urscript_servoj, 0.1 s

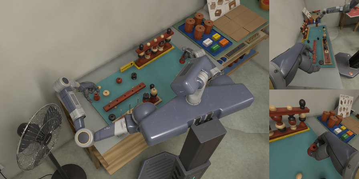R joints 57 50 -70 66 37 -46 50, 639 -374 134, 24 32 -92, 81 -59 1, 9, tips 15 30 124, 16 64 125, 7 44 65, -10 40 58, -21 40 52. L joints 76 81 -67 71 119 -105 -43, 401 379 371, -33 -24 -91, -57 82 -1, 32, tips 15 -14 125, 15 -79 126, 6 -44 74, -10 -40 66, -22 -39 60. Torso joints 687. Base. Camera -459 505 1650, 52 -23 -82, -39 -92 1
servoj([0.9980, 0.8785, -1.2262, 1.1507, 0.6419, -0.8029, 0.8725]) # right
rq_move(232) # right
set_thumb([0.015, 0.030, 0.124]) # right
set_index([0.016, 0.064, 0.125]) # right
set_middle([0.007, 0.044, 0.065]) # right
set_ring([-0.010, 0.040, 0.058]) # right
set_little([-0.021, 0.040, 0.052]) # right
servoj([1.3348, 1.4173, -1.1689, 1.2476, 2.0774, -1.8353, -0.7448]) # left
rq_move(170) # left
set_thumb([0.015, -0.014, 0.125]) # left
set_index([0.015, -0.079, 0.126]) # left
set_middle([0.006, -0.044, 0.074]) # left
set_ring([-0.010, -0.040, 0.066]) # left
set_little([-0.022, -0.039, 0.060]) # left
set_torso([0.687])
set_base([0.000, 0.000, 0.0000])

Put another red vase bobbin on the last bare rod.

servoj([1.0492, 0.8697, -1.2726, 1.3054, 0.7275, -0.8692, 0.7715]) # right
rq_move(255) # right
set_thumb([0.017, 0.048, 0.118]) # right
set_index([0.018, 0.047, 0.119]) # right
set_middle([0.007, 0.044, 0.063]) # right
set_ring([-0.010, 0.041, 0.056]) # right
rq_move(171) # left
set_ring([-0.010, -0.040, 0.065]) # left
set_little([-0.021, -0.039, 0.060]) # left
set_base([0.000, 0.000, 0.0003])
